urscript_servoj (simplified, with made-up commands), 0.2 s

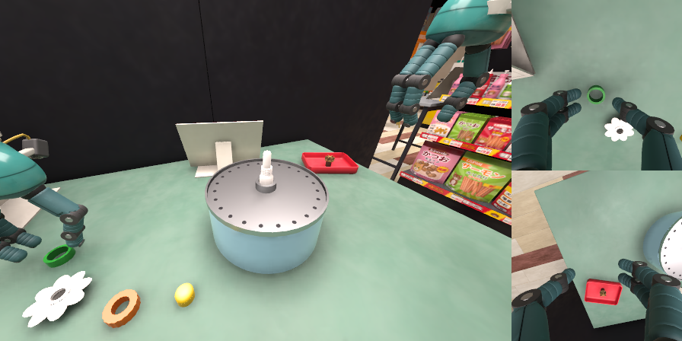R joints 72 87 -49 115 96 -92 -43, 417 -331 195, 1 0 -100, 0 100 0, 62, tips 0 -40 146, 12 39 147, -12 39 147. L joints 82 73 -85 116 -99 69 -26, 410 249 39, 1 0 -100, 1 -100 0, 44, tips 0 31 146, 12 -30 147, -12 -30 147. Torso joints 460. Base. Head -11 30. Camera 195 -17 251, 85 -16 -50, -19 -98 0
right: servoj([1.2483, 1.5126, -0.8513, 2.0052, 1.6810, -1.6088, -0.7576])
right: rq_move(130)
right: set_thumb([0.000, -0.040, 0.146])
right: set_index([0.012, 0.039, 0.147])
right: set_middle([-0.012, 0.039, 0.147])
left: servoj([1.4331, 1.2670, -1.4856, 2.0266, -1.7316, 1.1985, -0.4560])
left: rq_move(165)
left: set_thumb([0.000, 0.031, 0.146])
left: set_index([0.012, -0.030, 0.147])
left: set_middle([-0.012, -0.030, 0.147])
set_torso([0.460])
set_base([0.000, 0.000, 0.0000])
set_head([-0.1863, 0.5245])

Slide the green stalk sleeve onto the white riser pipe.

right: servoj([1.2483, 1.5132, -0.8510, 2.0062, 1.6813, -1.6086, -0.7571])
right: rq_move(128)
right: set_middle([-0.012, 0.040, 0.147])
left: servoj([1.4055, 1.2425, -1.4967, 2.0074, -1.7672, 1.1788, -0.4464])
left: rq_move(178)
left: set_thumb([0.000, 0.028, 0.146])
left: set_index([0.012, -0.027, 0.147])
left: set_middle([-0.012, -0.027, 0.147])
set_base([0.000, 0.000, -0.0001])
set_head([-0.1840, 0.5237])
